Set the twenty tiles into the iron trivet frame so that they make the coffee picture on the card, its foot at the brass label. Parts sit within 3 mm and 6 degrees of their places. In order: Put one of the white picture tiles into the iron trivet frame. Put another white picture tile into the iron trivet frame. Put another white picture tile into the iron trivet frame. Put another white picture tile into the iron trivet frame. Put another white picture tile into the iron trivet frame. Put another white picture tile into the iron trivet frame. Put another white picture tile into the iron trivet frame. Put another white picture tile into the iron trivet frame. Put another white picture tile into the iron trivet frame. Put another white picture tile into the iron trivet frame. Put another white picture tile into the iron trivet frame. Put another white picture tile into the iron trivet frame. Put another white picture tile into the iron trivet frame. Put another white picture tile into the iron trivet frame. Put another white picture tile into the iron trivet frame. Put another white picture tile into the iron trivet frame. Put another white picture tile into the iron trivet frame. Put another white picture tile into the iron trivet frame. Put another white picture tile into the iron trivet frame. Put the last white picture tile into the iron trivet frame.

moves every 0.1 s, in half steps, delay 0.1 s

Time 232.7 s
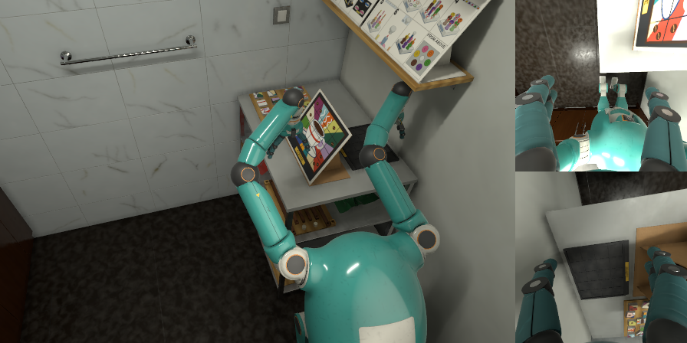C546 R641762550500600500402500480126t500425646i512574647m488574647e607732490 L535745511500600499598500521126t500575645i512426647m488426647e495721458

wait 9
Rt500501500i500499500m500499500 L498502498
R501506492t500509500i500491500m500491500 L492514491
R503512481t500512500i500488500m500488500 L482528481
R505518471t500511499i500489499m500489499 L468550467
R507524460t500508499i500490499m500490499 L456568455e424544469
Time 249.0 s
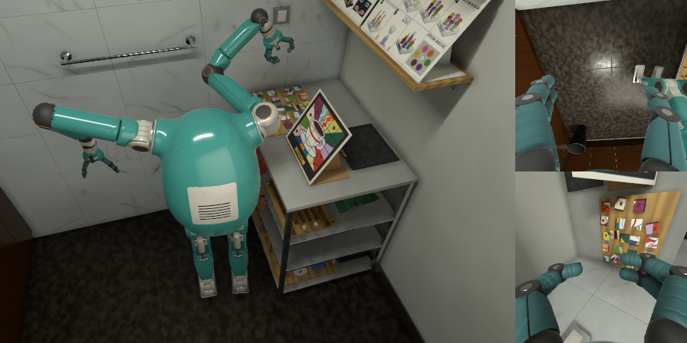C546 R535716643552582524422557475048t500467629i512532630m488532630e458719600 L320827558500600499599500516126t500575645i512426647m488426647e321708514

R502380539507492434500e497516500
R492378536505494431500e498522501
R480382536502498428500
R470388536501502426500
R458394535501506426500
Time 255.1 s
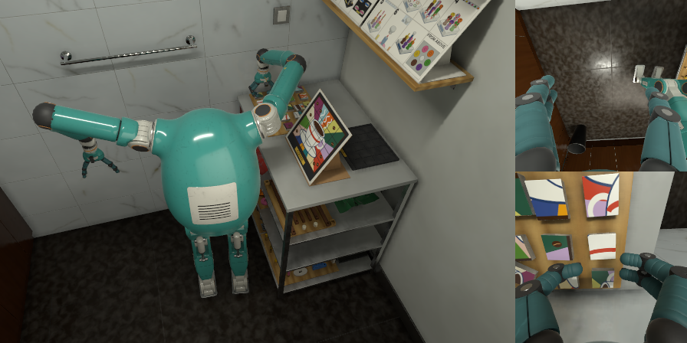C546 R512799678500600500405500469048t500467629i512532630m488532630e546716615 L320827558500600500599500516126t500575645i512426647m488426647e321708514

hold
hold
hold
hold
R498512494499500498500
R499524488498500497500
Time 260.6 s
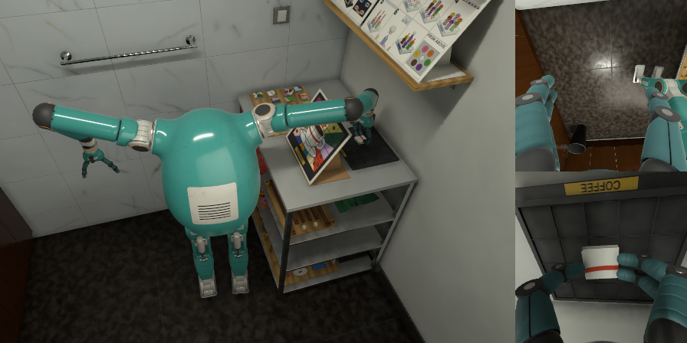C546 R630801592502600491471509595041t500470630i512528631m488528630e592715537 L320827558500600499599500516126t500575645i512426647m488426647e321708514

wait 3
R499512498504500502500
R499526498505500504500
R499532498
R500530500501500502500
R500524500
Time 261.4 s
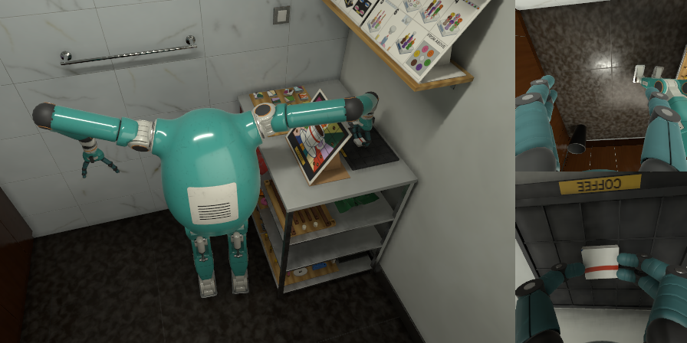C546 R629806592500600493471507595041t500470630i512528631m488528630e593716538 L320827558500600500599500516126t500575645i512426647m488426647e321708514

R501514502e498492514
R500508503e498490514
R498506501e497492510
hold
hold
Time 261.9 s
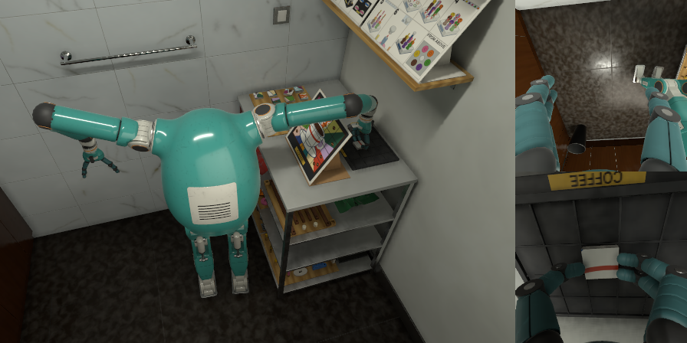C546 R629810592500600493471506595041t500470630i512528631m488528630e592714542 L320827558500600499599500516126t500575645i512426647m488426647e321708514

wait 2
Rt500509497i500493498m500493498
Rt500503499i500498499m500498499
R500498500t500499500i500501500m500501500
Rt500498500i500502500m500502500
Rt500496500i500503500m500503500
Rt500497500i500503500
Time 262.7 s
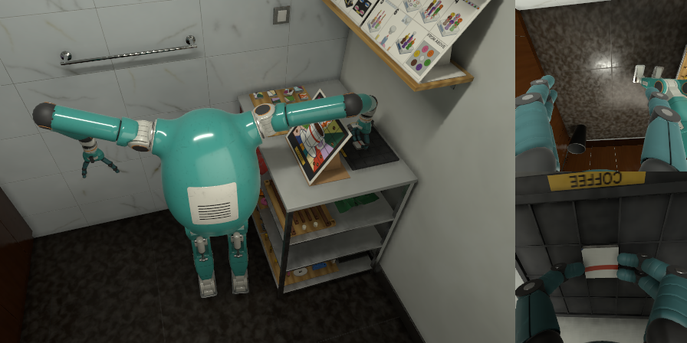C546 R629810592500600493471506595042t500470630i512529631m488529630e592714542 L320827558500600500599500516126t500575645i512426647m488426647e321708514

Rm500502500
Rt500500499
R500498500
R500490500e499492498
R500480503e498488497
R494472515
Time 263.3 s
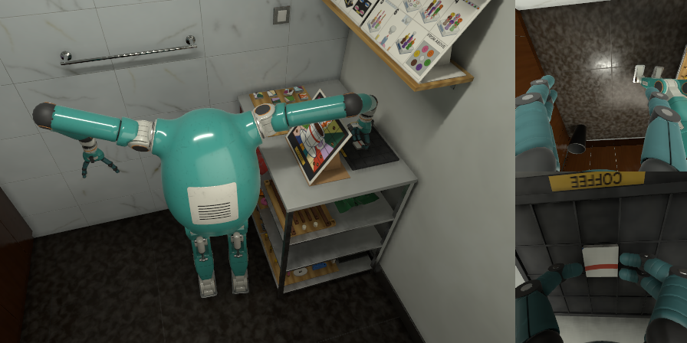C546 R629809592500600493471506595047t500467629i512531631m488531630e592714542 L320827558500600500599500516126t500575645i512426647m488426647e321708514

R484472532
R473478556
R461486578503500500500
R450494596503502500500
R442498608
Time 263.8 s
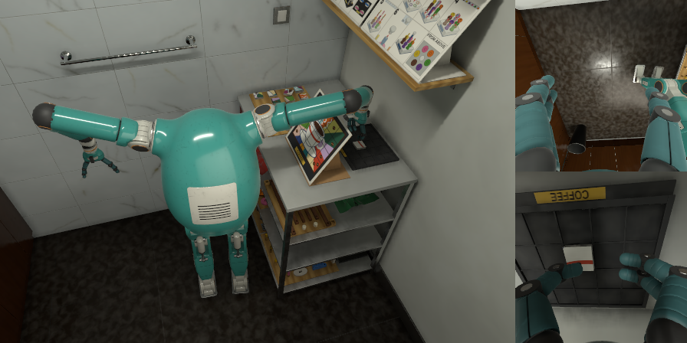C546 R624803603500600494471506595047t500467629i512531631m488531630e592712547 L320827558500600499599500516126t500575645i512426647m488426647e321708514

R436500613
R433500612503502500500
R430500609
R427500609503502500500
R425500609503502500500e464506591
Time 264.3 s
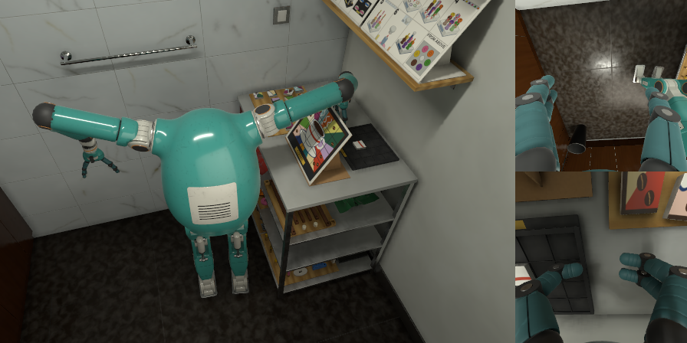C546 R606802633500600495472505596047t500467629i512531631m488531630e588715569 L320827558500600499599500516126t500575645i512426647m488426647e321708514

R423500607503502500500
R421498607
R422502598503502500500
R427508589
R441516571e444520566
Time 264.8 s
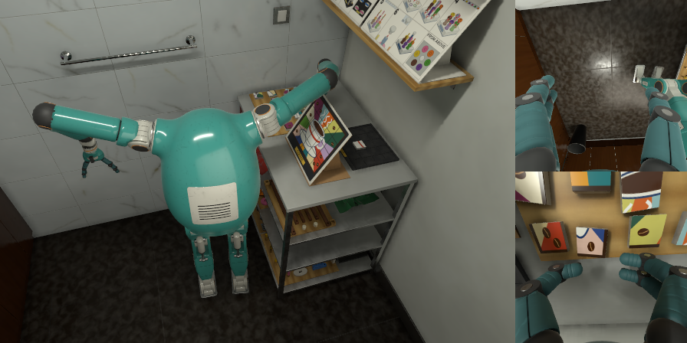C546 R585802661500600497474503597047t500467629i512531631m488531630e575718594 L320827558500600499599500516126t500575645i512426647m488426647e321708514

R455520550503500500500
R472516532
R488510514
hold
hold
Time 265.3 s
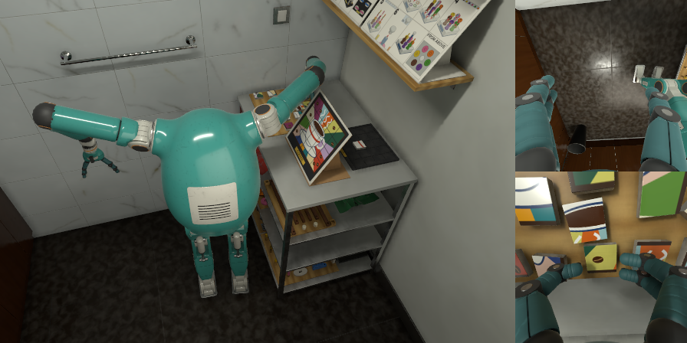C546 R574806674500600498474502597047t500467629i512531631m488531630e566723605 L320827558500600499599500516126t500575645i512426647m488426647e321708514

hold
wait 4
R503510500
R503520500502500499500
R502522499
R500516500
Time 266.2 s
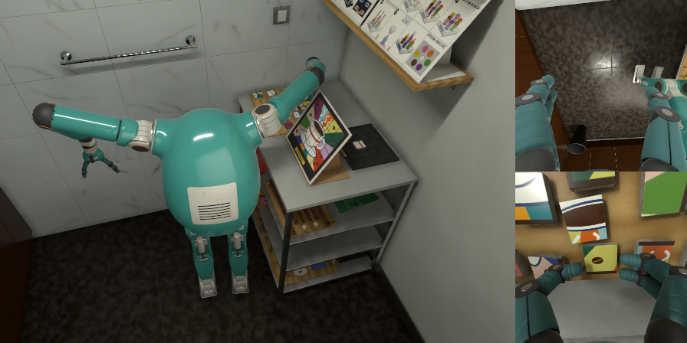C546 R575808674500600499474501597047t500467629i512531631m488531630e566724605 L320827558500600499599500516126t500575645i512426647m488426647e321708514

R500510500
hold
hold
hold
Rt500508500i500492500m500492500
Rt500500501i500499500m500499500
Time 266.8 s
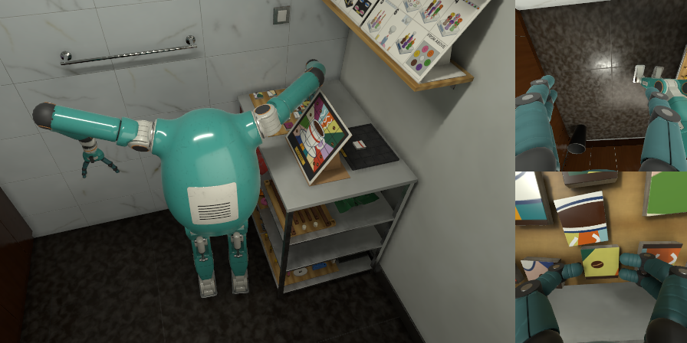C546 R575811674500600499474501597047t500467629i512531631m488531630e566725605 L320827558500600500599500516126t500575645i512426647m488426647e321708514

Rt500503499i500496499m500496499
Rt500503499
R500500500t500504499
hold
R500492500i500497500m500497500
R500478500
R506466495t500505498i500496499m500496499
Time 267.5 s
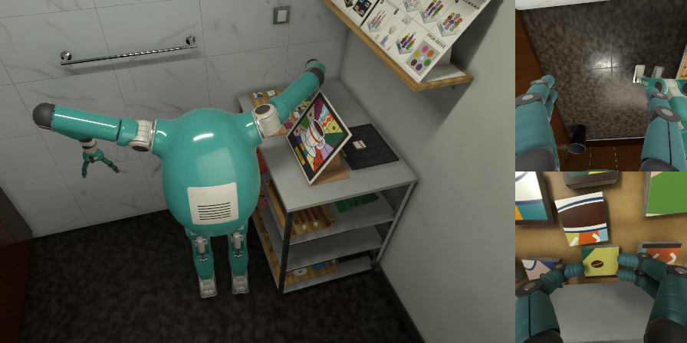C546 R575810674500600499474501597041t500470630i512528630m488528630e566725605 L320827558500600499599500516126t500575645i512426647m488426647e321708514

R518460484
R535464470
R553476454497498500500t500507497i500494498m500494498
R571488438
R585496427
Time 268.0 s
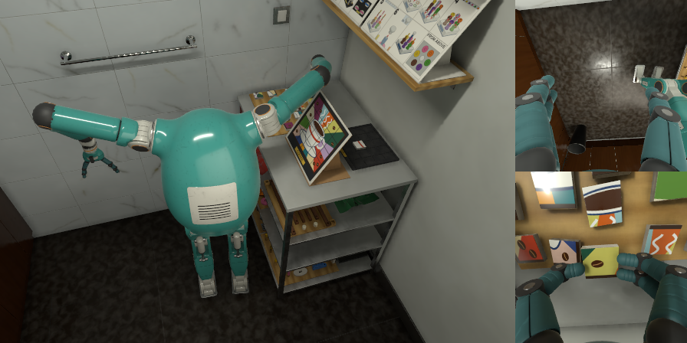C546 R580802669501600499474501597041t500470630i512528631m488528631e571719598 L320827558500600500599500516126t500575645i512426647m488426647e321708514

R591500418497500500500t500508497i500493498m500493498
R591500415
R590500413497498500500t500510496i500492497m500492497
R588500412497498500500
R586500411497500500500
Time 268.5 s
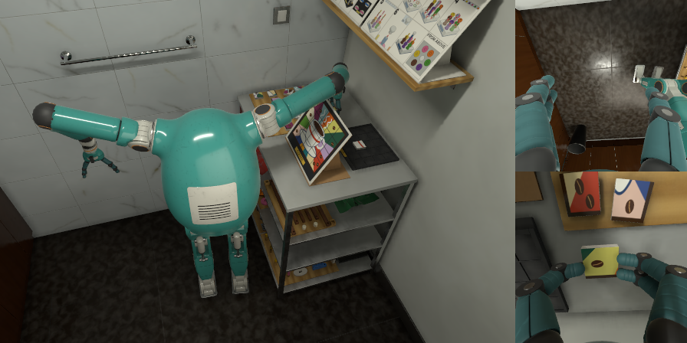C546 R604801648501600497473503596041t500470630i512528631m488528631e583717581 L320827558500600500599500516126t500575645i512426647m488426647e321708514

R587498410497500500500t500511496i500491497m500491497
R586498408496498498500
R582500409
R580500408497500500500
R581500405497500500500
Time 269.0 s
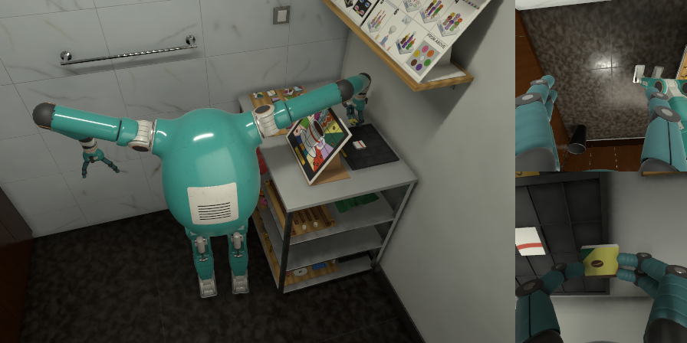C546 R629801622501600494472506596040t500470630i512528631m488528631e589716567 L320827558500600500599500516126t500575645i512426647m488426647e321708514

R581500405497498500500
R578500405
R570502411498498497500
R562508420
R546514439
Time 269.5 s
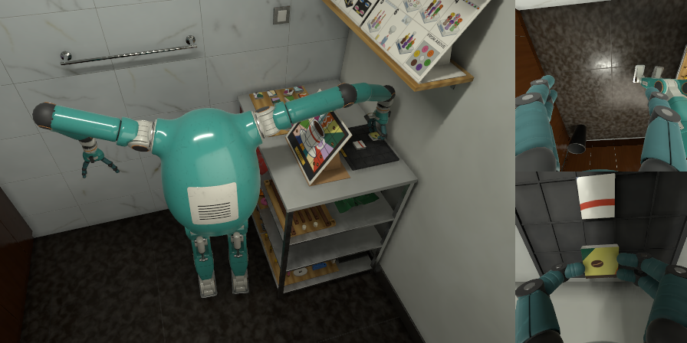C546 R650801596501600493471507595040t500470630i512528631m488528631e591717562 L320827558500600500599500516126t500575645i512426647m488426647e321708514

R532516460
R517512479
R507506492
hold
hold
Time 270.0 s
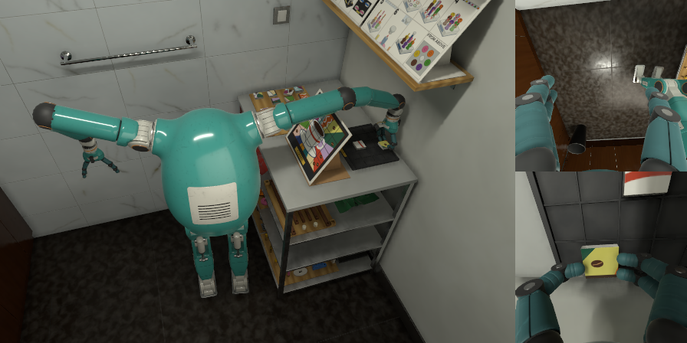C546 R658804587502600493471507595040t500470630i512528631m488528631e592722564 L320827558500600500599500516126t500575645i512426647m488426647e321708514

hold
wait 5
R499500498498500501500
hold
hold
hold
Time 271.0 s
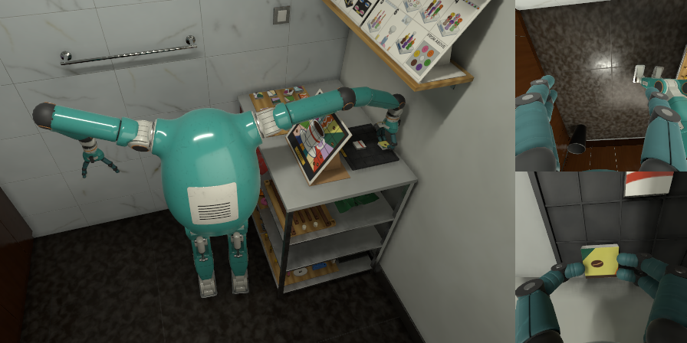C546 R658804586501600492471508595040t500470630i512528631m488528631e592723564 L320827558500600499599500516126t500575645i512426647m488426647e321708514

R503512500503500500500
R504524502
R503524500
R501518502
R501510502
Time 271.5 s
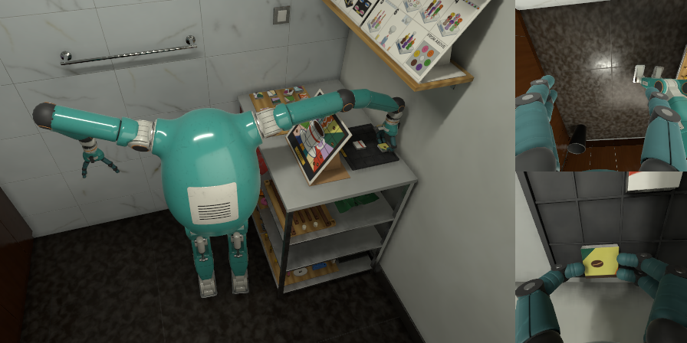C546 R659809586501600493471507595040t500470630i512528631m488528631e592726566 L320827558500600499599500516126t500575645i512426647m488426647e321708514

R498506501
hold
hold
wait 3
R500496500501502502500
R501492502
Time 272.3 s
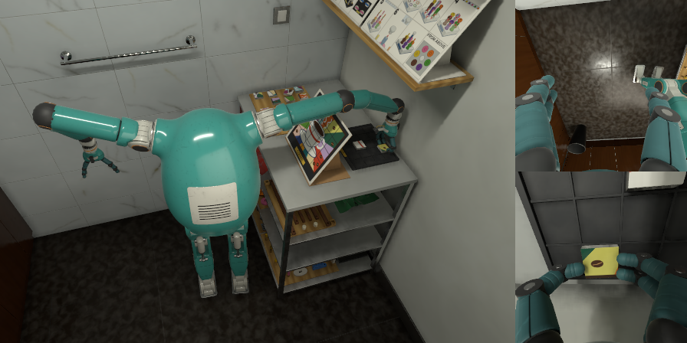C546 R659810587501600493471507595040t500470630i512528631m488528631e592727566 L320827558500600499599500516126t500575645i512426647m488426647e321708514

hold
R501498502
R500504500t500512494
R498506501
R500504503
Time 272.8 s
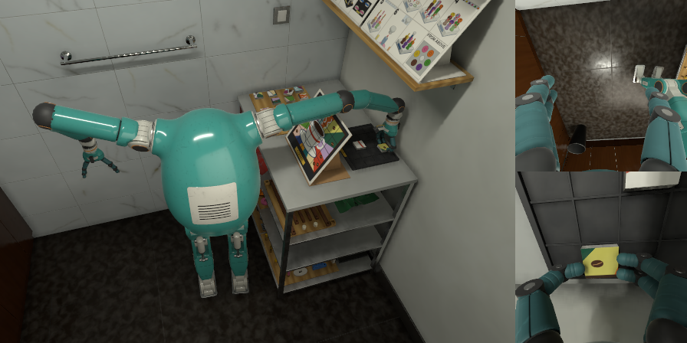C546 R659809587500600494472506596040t500470630i512528631m488528631e592728566 L320827558500600499599500516126t500575645i512426647m488426647e321708514

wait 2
Rt500509496i500493498m500493498
Rt500503499i500498500m500498500
Rt500499500i500501500m500501500
Rt500498500i500503500m500503500
R500500500t500496500i500504500m500504500
hold
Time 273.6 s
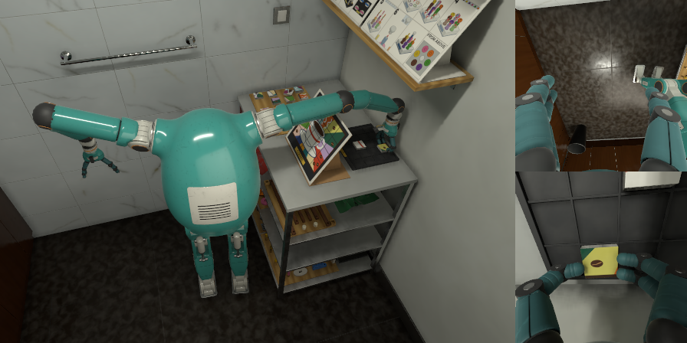C546 R659810587500600494472506596042t500469630i512529631m488529631e592728567 L320827558500600500599500516126t500575645i512426647m488426647e321708514

R502496499t500499500
R500488500
R498480501
R491472512
R482470529500498500500
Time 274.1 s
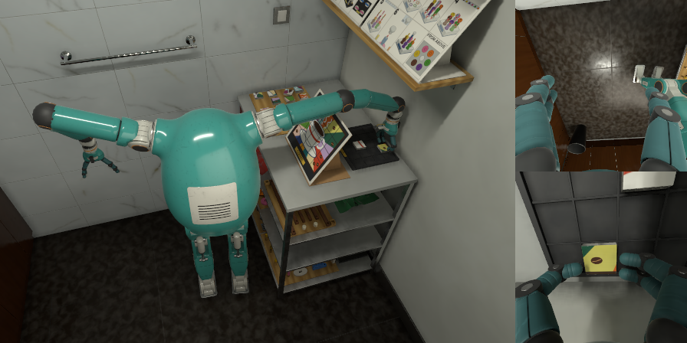C546 R659807588500600494472506596047t500467630i512531631m488531631e592726566 L320827558500600499599500516126t500575645i512426647m488426647e321708514

R466478551501498502500
R451486571501498502500t500501500
R435494586
R425498596502496499500
R417500599
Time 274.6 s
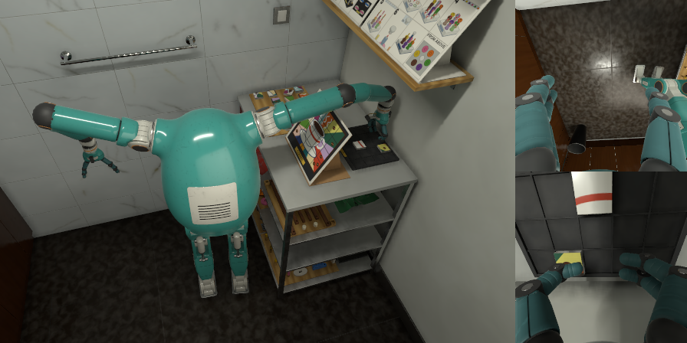C546 R648802602500600494470506595047t500467630i512531631m488532631e591719565 L320827558500600499599500516126t500575645i512426647m488426647e321708514

R414500594501496502500
R410500592501496502500
R406500588501496502500
R402500583501496502500
R400500580501496502500
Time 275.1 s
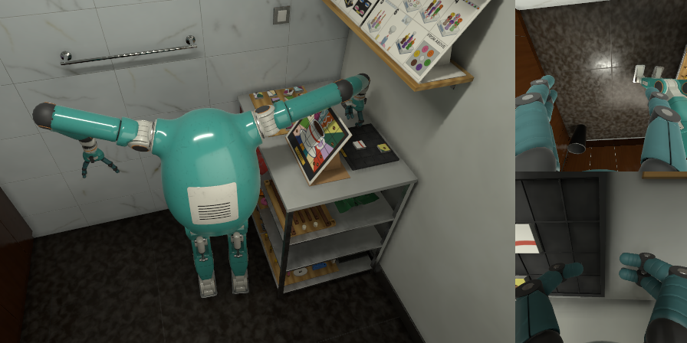C546 R624802628501600495466505594047t500468630i512531631m488532631e588717570 L320827558500600499599500516126t500575645i512426647m488426647e321708514

R398500574503498500500
R395500571503496500500
R390500567
R388500561501496502500e474494548
R386500558501496502500e469492549
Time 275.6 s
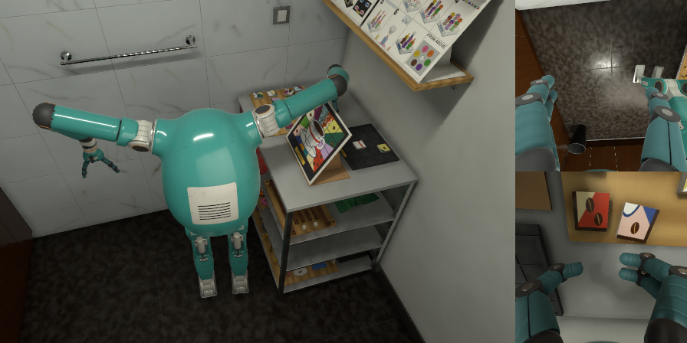C546 R595802647501600496463504593047t500468630i512531631m488532631e584718580 L320827558500600499599500516126t500575645i512426647m488426647e321708514

R383498552501496502500e469498549
R381502546501496502500
R386500542e463494547
R406506532501498502500e452474549
R430510521e447460543
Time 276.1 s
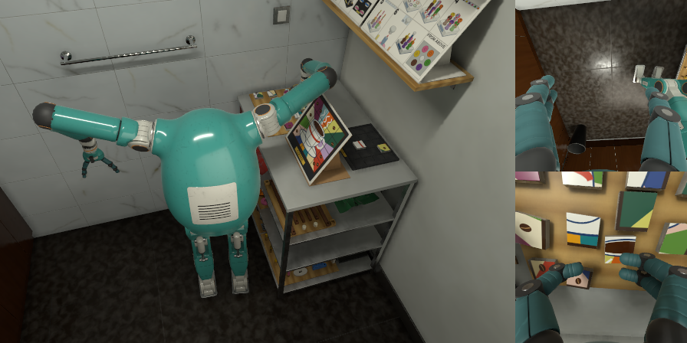C546 R564802661501600497460503592047t500468630i512531631m488532631e575716593 L320827558500600500599500516126t500575645i512426647m488426647e321708514

R448512515500498500500e448462537
R457510513e455472530
R466518508500498500500e464486525
R480510507e480492513
hold
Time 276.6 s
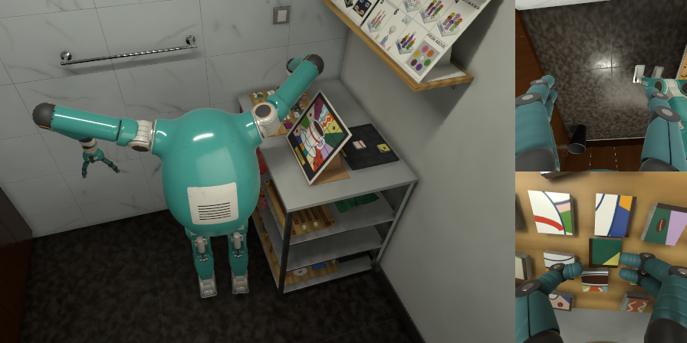C546 R550805665501600498459503591047t500468630i512531631m488532631e562708603 L320827558500600499599500516126t500575645i512426647m488426647e321708514

hold
hold
hold
hold
hold
R499512498
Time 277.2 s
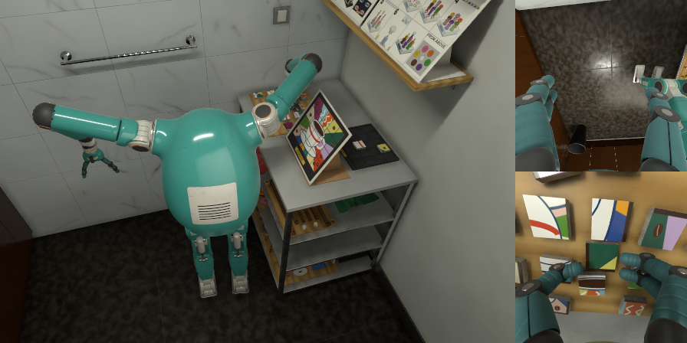C546 R549806665501600498459502591047t500468630i512531631m488532631e561708604 L320827558500600500599500516126t500575645i512426647m488426647e321708514

R497522500503500500500
R497522500
R498514501
R500508500
R500504500
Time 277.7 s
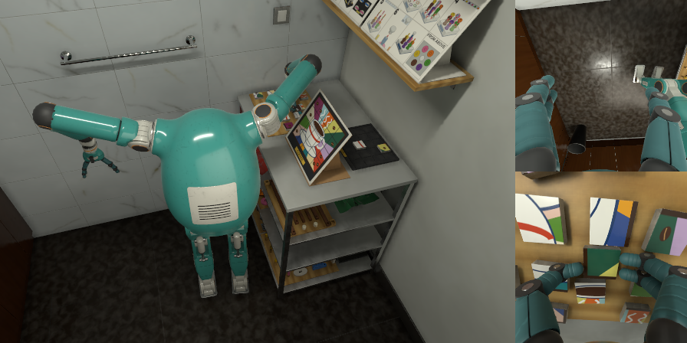C546 R548810665500600499459501591047t500468630i512531631m488532631e561710605 L320827558500600499599500516126t500575645i512426647m488426647e321708514

hold
hold
Rt500503500i500497500m500497500
Rt500511500i500489500m500489500
Rt500507500i500501500
Rt500500499i500498499m500500499
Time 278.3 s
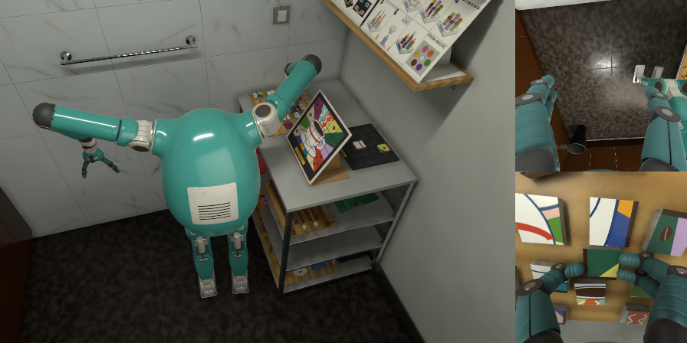C546 R548810665500600499459501591042t500470631i512530632m488527632e561710605 L320827558500600500599500516126t500575645i512426647m488426647e321708514

Rt500501497i500498498
R500502500t500504497i500494498m500497498
R500498500i500494499
R500486500
R503474498t500505498m500496499
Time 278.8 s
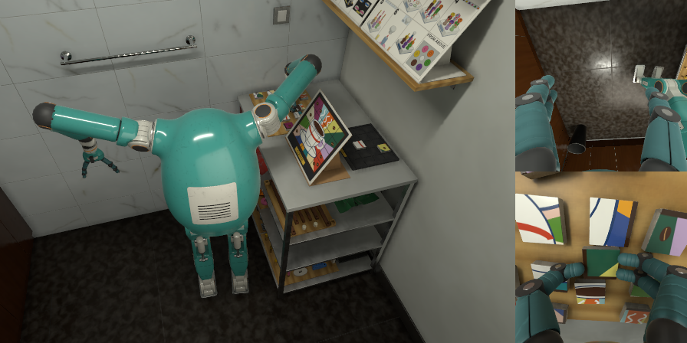C546 R548810665500600499459501591041t500469630i512529631m488527630e561710605 L320827558500600499599500516126t500575645i512426647m488426647e321708514

R515464493t500506498
R531462488e528492474
R555470480500502500500e545504460
R578482470t500507497i500494498m500494498e555512450
R598494460500502500500e559518442
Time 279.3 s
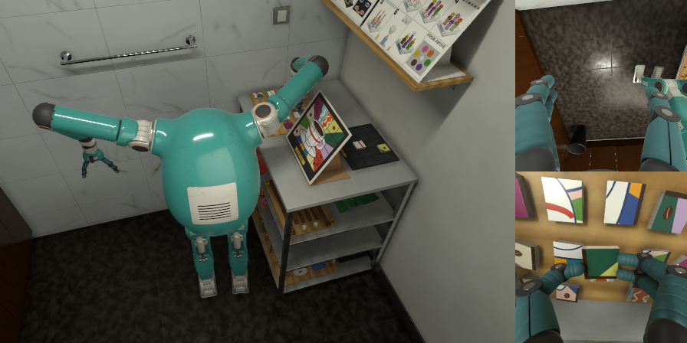C546 R555802663500600499459501591041t500470630i512528631m488527631e567708598 L320827558500600500599500516126t500575645i512426647m488426647e321708514

R607498453501504502500t500508497i500493498m500493498e557518436
R612498446
R610498443500502500500t500509496i500492497m500492497
R609502439500504500500
R610500436t500511496i500491497
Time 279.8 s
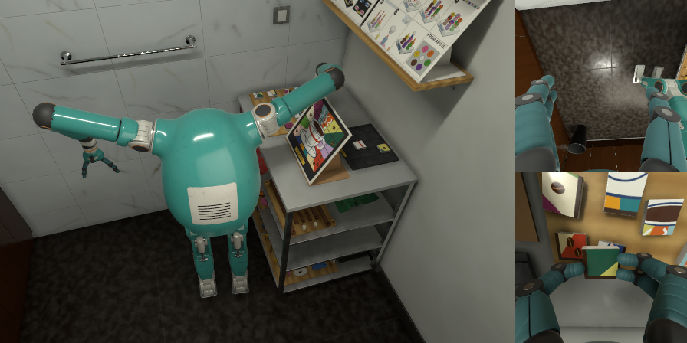C546 R586801648499600500461500592041t500470630i512528631m488527631e581712582 L320827558500600500599500516126t500575645i512426647m488426647e321708514

R606500431500504500500
R601500427m500491497
R598500424502504499500
R596500421
R593500418
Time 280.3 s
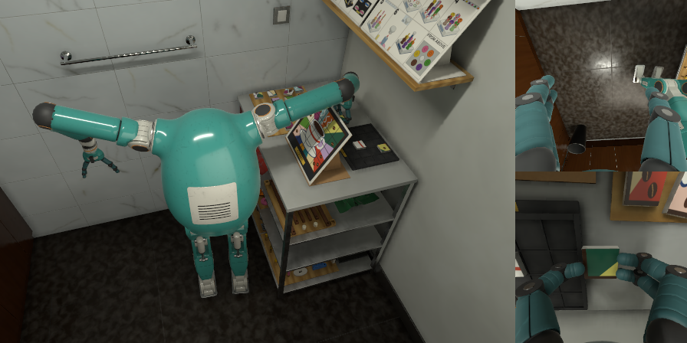C546 R614802629498600501465498594041t500470630i512528631m488527631e589714566 L320827558500600500599500516126t500575645i512426647m488426647e321708514

R594500415500504500500
R588500412
R584500410500504500500
R581500405
R580500401502504499500e503496490
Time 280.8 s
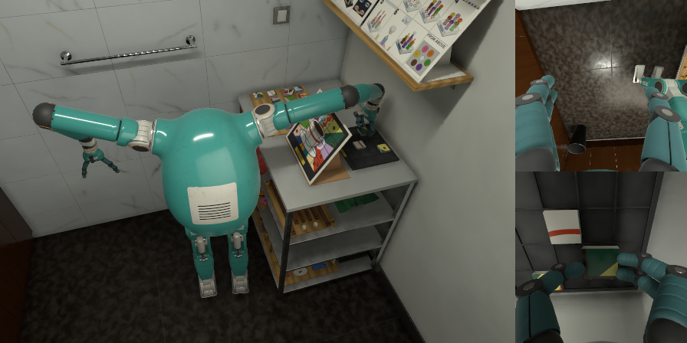C546 R639802605498600502468497595041t500470630i512528631m488527631e591714556 L320827558500600500599500516126t500575645i512426647m488426647e321708514

R575500401e501498504
R577502393499504498500
R567506400
R550514421500502500500
R534516449e506538518
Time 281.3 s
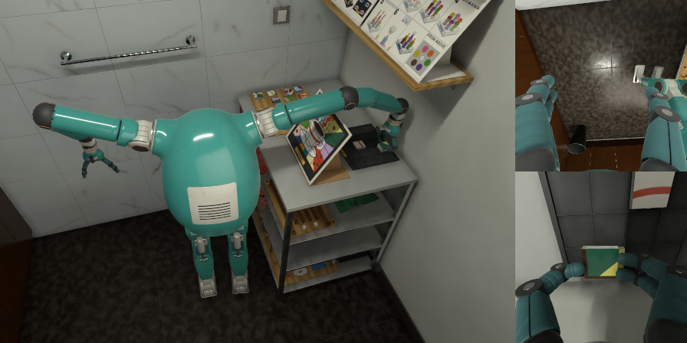C546 R657802580498600503470497595041t500470630i512528631m488527631e592716556 L320827558500600500599500516126t500575645i512426647m488426647e321708514

R523514467e508534507
R513510480
hold
hold
hold
hold
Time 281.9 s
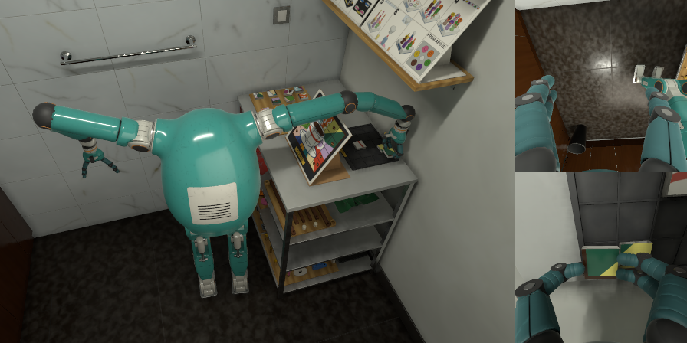C546 R662805574498600503471497596041t500470630i512528631m488527631e593723559 L320827558500600499599500516126t500575645i512426647m488426647e321708514

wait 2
R501508502504496502500
R504518505505492504500
R504522502
R501518502
R499510498
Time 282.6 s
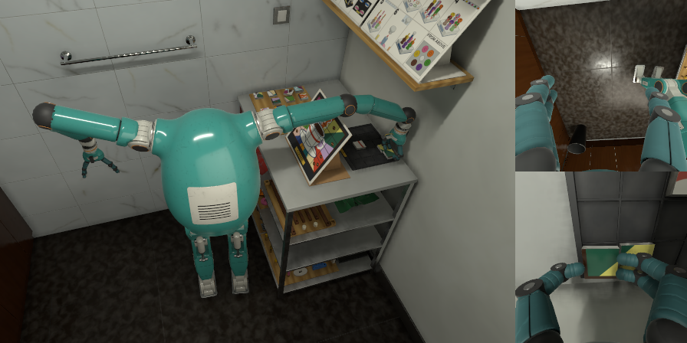C546 R662808574496600505468494594041t500470630i512528631m488527631e594728560 L320827558500600499599500516126t500575645i512426647m488426647e321708514

R500506497
hold
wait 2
Rt500506498i500495499m500495498
Rt500501500i500499500m500499500
Rt500498500i500502500m500502500
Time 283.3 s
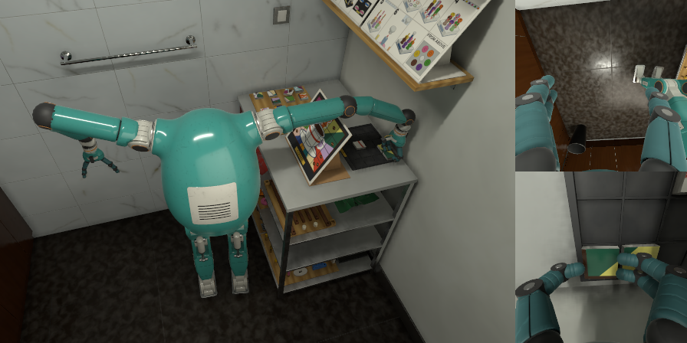C546 R662810574496600505468494594041t500470630i512528631m488527631e594730560 L320827558500600499599500516126t500575645i512426647m488426647e321708514

R500498500t500497500i500503500m500503500
Rt500496500i500504500m500504500
R500500500t500498500i500502500
R500496500t500500499
R500484500i500500499
